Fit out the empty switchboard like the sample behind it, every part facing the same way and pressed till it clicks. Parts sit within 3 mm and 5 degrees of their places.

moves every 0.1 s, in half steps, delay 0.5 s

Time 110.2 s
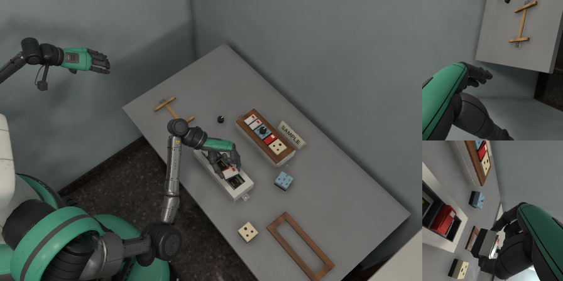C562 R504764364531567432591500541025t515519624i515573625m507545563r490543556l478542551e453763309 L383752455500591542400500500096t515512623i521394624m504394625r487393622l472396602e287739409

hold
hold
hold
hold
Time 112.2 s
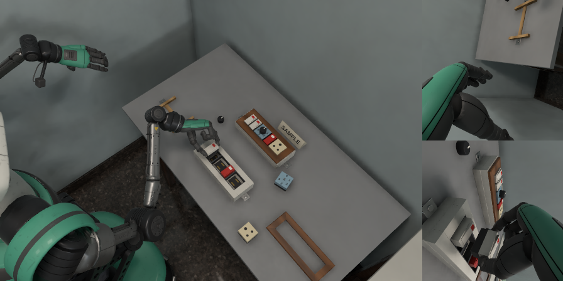C562 R490773388546567441578501562025t516519624i515573625m507545563r490543556l478542551e442764321 L382751456500591542400500501096t515512623i521394624m504394625r487393622l472396602e286739411

R509500492508498506500
R511500491509498508500
R508504494509500508500
R504510495508500506500
R501514498506500505500
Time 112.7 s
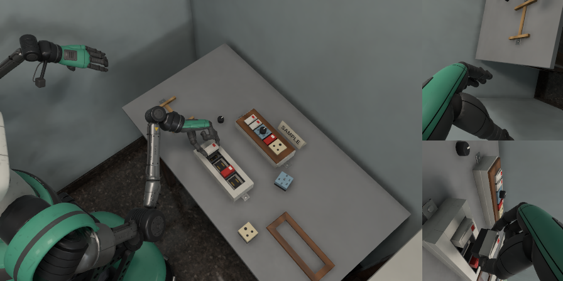C562 R490773388545569443578501562025t515519624i515573625m507545563r490543556l478542551e442764320 L382752456500591542400500501096t515512623i521394624m504394625r487393622l472396602e286739411

R501516498506500505500
R501516498506500505500
R501516496506500505500
R501514498505500504500
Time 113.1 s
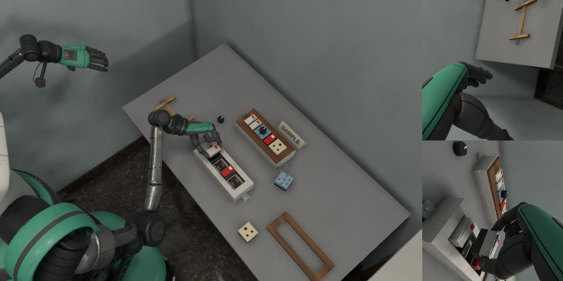C562 R491774387542574448578501563025t515519624i515573625m507545563r490543556l478542551e442765318 L382751456500591542400500501096t515512623i521394624m504394625r487393622l472396602e286739411

R500512500
R500508500
R500506497
R503504497
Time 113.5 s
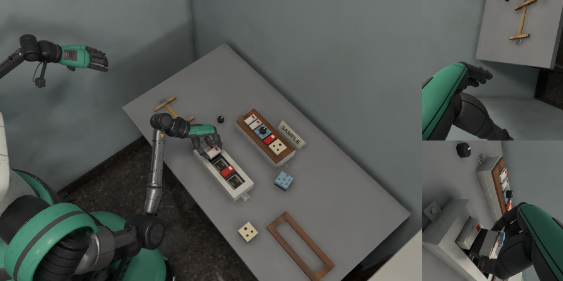C562 R492777387539578451578501563025t515519624i515573625m507545563r490543556l478542551e441767316 L382752456500591542400500501096t515512623i521394624m504394625r487393622l472396602e286739411

R503504497498500499500
R500504500494500495500
R496506505488500490500
R495508506483500486500
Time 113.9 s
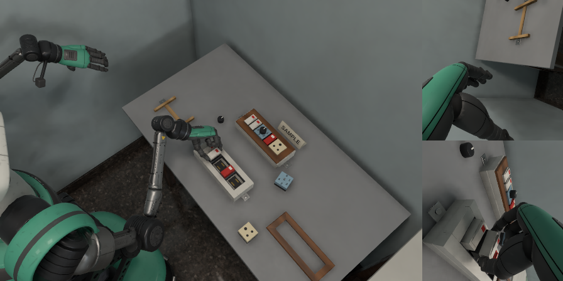C562 R492779386539578451578501563025t515519624i515573625m507545563r490543556l478542551e440767315 L382752456500591542400500501096t515512623i521394624m504394625r487393622l472396602e286739411

R495510506482500487500
R496512505486500488500
R497514503
R498518499
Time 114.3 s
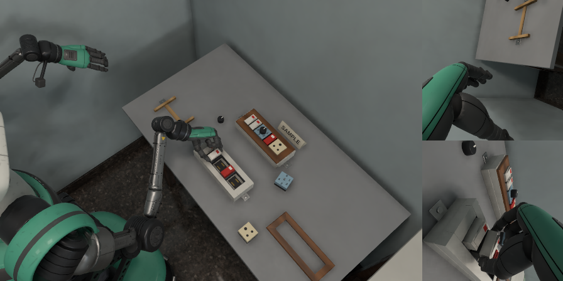C562 R492780387541575448578501563025t515519624i515573625m507545563r490543556l478542551e440767316 L382751456500591542400500501096t515512623i521394624m504394625r487393622l472396602e286739411

R498520499
R500520497t506521495
R501514498
hold
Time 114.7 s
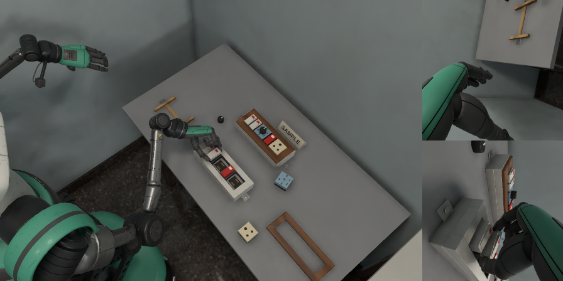C562 R491781387547566442578500563025t513519624i514573625m507545563r490543556l478542551e440766318 L382751456500591542400500501096t515512623i521394624m504394625r487393622l472396602e286739411

hold
hold
R501504498t503511498i502489498
R500496500502500501500t500501500i500500501
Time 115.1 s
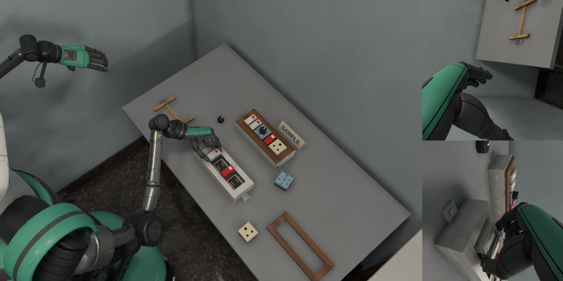C562 R491783388547566442578500563024t512520624i514574625m507545563r490543556l478542551e440766318 L382751456500591542400500501096t515512623i521394624m504394625r487393622l472396602e286739411

R500494500t500499500i500501500
R500490500t500498500i500501500
R498482499t500498500i500502499
R497472497t500498500i500502500
R494466495t501493500i501508499m500499504r500500503l500499501
R491464492t502495501i501507500m500499506r500499504l501497503
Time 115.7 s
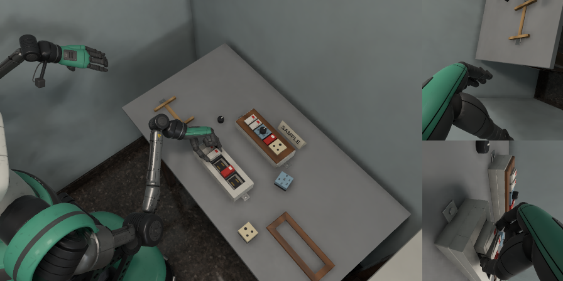C562 R491783388547567442578500563026t512518624i514575626m507545563r490543556l478542551e440766318 L382752456500591542400500501096t515512623i521394624m504394625r487393622l472396602e286739411

R483468489i501504500l501498505
R477476484m500500506r500498506l500499503
R471490478t501500500m500500505r500500504l500500502
R472502477498502499500m499500505l500500502
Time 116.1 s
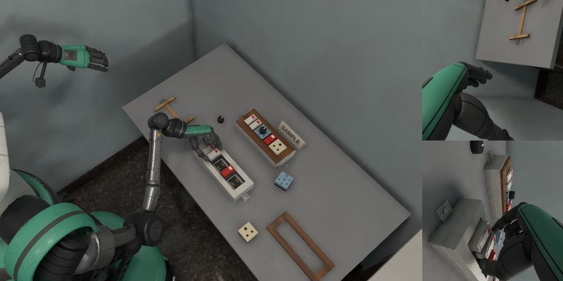C562 R491779387547567442578500563030t512516624i514578626m507545563r490543556l478542551e440766318 L382751456500591542400500501096t515512623i521394624m504394625r487393622l472396602e286739411

R479512482r500500502
R485518490r500499502l500500502e497506487
R493520496l500500502e501502490
R497520497r500499501
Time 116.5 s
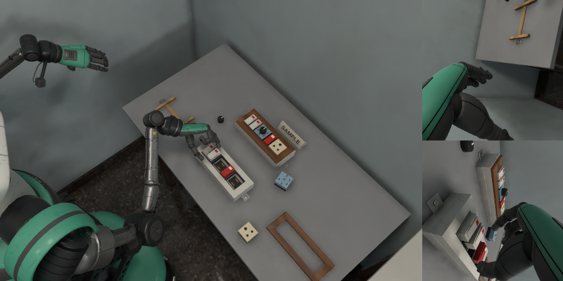C562 R487773385547567442578500563037t514511625i515583625m507544570r490541562l478539556e440767317 L382751456500591542400500501096t515512623i521394624m504394625r487393622l472396602e286739411

R498518499
R497518497l501500501
R497518497
R498522496
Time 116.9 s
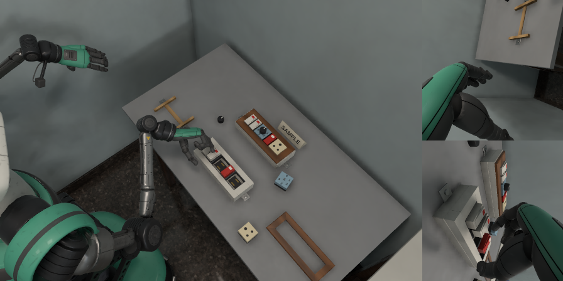C562 R483776382547566442578500562037t515511625i515583626m506544574r490541565l478539558e439768314 L382751456500591542400500501096t515512623i521394624m504394625r487393622l472396602e286739411

R498526496i503497500
R499530494i504496501
R499534494
R499536494i505494501
